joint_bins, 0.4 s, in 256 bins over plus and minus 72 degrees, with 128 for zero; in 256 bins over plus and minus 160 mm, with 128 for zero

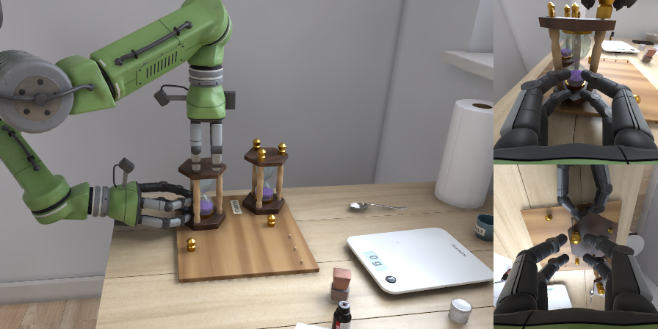R joints -33 4 54 51 124 142 70, 478 58 158, 0 0 -100, 6 100 0, 24, tips 18 -20 147, 18 20 147, -18 19 147, -18 -19 147. L joints -51 -23 3 88 69 66 2, 437 85 49, 98 11 -16, 11 -99 1, 13, tips 18 15 146, 18 -15 146, -18 -15 147, -18 15 147. Torso joints 726. Base. Camera 414 -733 506, 16 90 -41, 99 -16 4

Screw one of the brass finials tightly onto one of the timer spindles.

125 124 143 111 137 117 53 48 128 128 128 128 128 128 128 128 128 128 128 128 128 129 126 129 128 128 128 28 128 128 128 128 128 128 128 128 128 128 128 128 127 128 128 128
